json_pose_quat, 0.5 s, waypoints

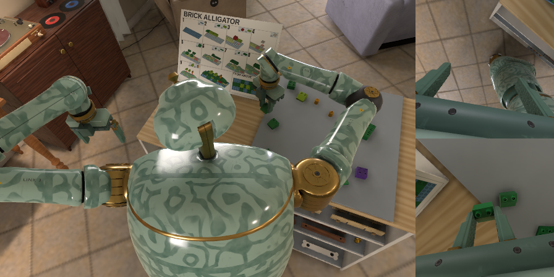R 552 -175 76, 0 0 -100, -77 -64 0, 30. L 335 353 196, 0 0 -100, 0 -100 0, 110. Base. Camera -122 -70 857, 56 12 -82, 5 -99 -11
{"right": {"position": [0.552, -0.175, 0.076], "rotation": [0.001, 0.905, -0.426, 0.002], "gripper": 0.030}, "left": {"position": [0.335, 0.353, 0.196], "rotation": [0.001, -1.000, 0.000, 0.000], "gripper": 0.110}, "base": [0.000, 0.000, 0.000]}

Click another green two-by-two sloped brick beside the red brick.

{"right": {"position": [0.520, 0.018, 0.075], "rotation": [0.000, 0.976, -0.217, -0.001], "gripper": 0.000}, "left": {"rotation": [0.000, -1.000, 0.000, 0.000]}}
